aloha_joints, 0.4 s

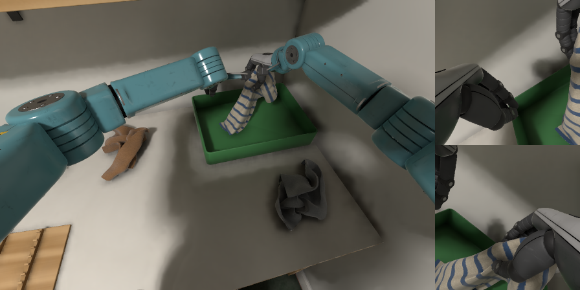R joints 77 17 -65 50 63 -44 13, 716 -112 185, 11 20 -97, 94 30 17, 23, tips 16 29 124, 21 67 125, 4 67 125. L joints 80 4 -80 61 27 -71 85, 674 19 184, 21 -9 -97, -94 -31 -18, 0, tips 14 -43 122, 21 -53 125, 4 -55 124. Torso joints 327. Base. Head 0 52. Camera 137 0 596, 62 0 -78, 0 -100 0
[1.397, 0.074, -1.403, 1.073, 0.466, -1.236, 1.477, 0.00, 0.014, -0.043, 0.122, 0.021, -0.053, 0.125, 0.004, -0.055, 0.124, 1.343, 0.299, -1.136, 0.869, 1.101, -0.770, 0.223, 0.24, 0.016, 0.029, 0.124, 0.021, 0.067, 0.125, 0.004, 0.067, 0.125, 0.327, 0.000, 0.000, 0.000, 0.000, 0.901]

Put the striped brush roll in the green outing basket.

[1.397, 0.075, -1.403, 1.074, 0.466, -1.236, 1.477, 0.02, 0.015, -0.039, 0.124, 0.021, -0.056, 0.126, 0.004, -0.055, 0.125, 1.343, 0.300, -1.136, 0.871, 1.101, -0.770, 0.224, 0.08, 0.016, 0.039, 0.121, 0.021, 0.059, 0.123, 0.004, 0.063, 0.124, 0.327, 0.000, 0.000, 0.000, 0.000, 0.901]
